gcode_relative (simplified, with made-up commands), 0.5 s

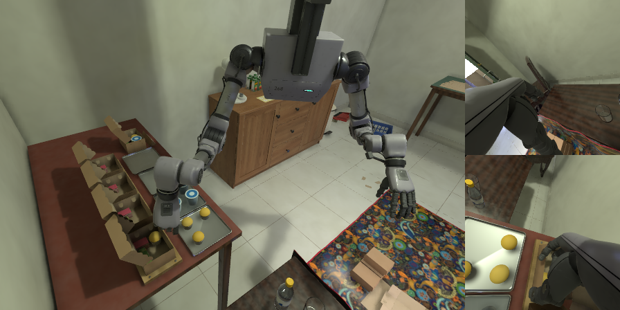R 540 -420 917, -41 -25 -88, 86 21 -46, 34, tips 15 13 124, 24 80 125, 5 43 74, -11 40 66, -27 38 59. L 420 340 956, 18 0 -98, -98 0 -18, 96, tips 15 12 123, 26 -105 124, 5 -106 125, -16 -106 122, -40 -102 103. Base. Camera 1041 -210 1583, -81 -3 -59, -6 100 5

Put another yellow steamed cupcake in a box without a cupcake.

T1 G91 G1 X-1.1 Y73.0 Z-38.4 A0.9 B-8.4 C0.2 S34.4
